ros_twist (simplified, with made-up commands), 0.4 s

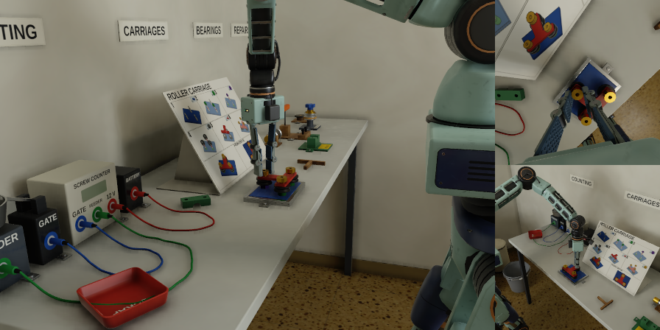R 483 -255 872, -1 0 -100, -58 -81 1, 25. Base. Camera 117 825 1206, 34 -90 -28, -94 -35 -3

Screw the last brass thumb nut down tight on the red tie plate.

twist: {linear: {x: 0.000, y: 0.000, z: 0.000}, angular: {x: -0.01, y: -0.01, z: -0.01}}
gripper: {position: 0.040}
cmd_vel: {linear: {x: 0.000, y: 0.000}, angular: {z: 0.000}}
